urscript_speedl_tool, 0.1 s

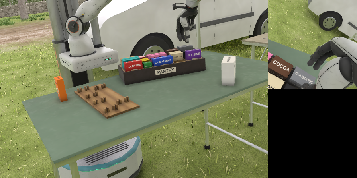R 267 320 1642, 1 100 0, -20 0 98, 52, tips 21 30 177, 34 103 178, 9 103 178, -14 57 92, -31 55 83. Base. Camera 491, -4 34 94, 99 12 0

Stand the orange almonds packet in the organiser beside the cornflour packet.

speedl(in_tool([0.005, -0.002, -0.003, 0.00, 0.00, 0.00]), a=5)
rq_move(158)
set_thumb([0.000, 0.000, 0.000])
set_index([0.000, 0.000, 0.000])
set_middle([0.000, 0.000, 0.000])
set_ring([0.000, 0.000, 0.000])
set_little([0.000, 0.000, 0.000])
set_base([0.000, 0.018, 0.00])
